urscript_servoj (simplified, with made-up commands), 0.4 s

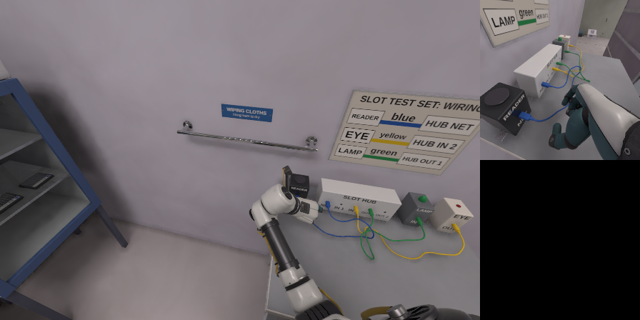R joints 10 9 96 -39 -101 125, 419 -427 100, 43 -29 -86, -57 -82 0, 25, tips 16 19 106, 16 75 107, 6 43 74, -10 40 66, -22 39 59. Torso joints 411. Base. Camera 76 -35 706, 73 -29 -62, -37 -93 0
servoj([0.1724, 0.1559, 1.6735, -0.6783, -1.7670, 2.1824])
rq_move(189)
set_thumb([0.016, 0.019, 0.106])
set_index([0.016, 0.075, 0.107])
set_middle([0.006, 0.043, 0.074])
set_ring([-0.010, 0.040, 0.066])
set_little([-0.022, 0.039, 0.059])
set_torso([0.411])
set_base([0.000, 0.000, 0.0000])

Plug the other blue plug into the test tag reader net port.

servoj([-0.0575, 0.1538, 2.0580, -0.7514, -1.8512, 2.1468])
rq_move(188)
set_index([0.017, 0.075, 0.107])
set_middle([0.006, 0.044, 0.074])
set_little([-0.021, 0.039, 0.059])
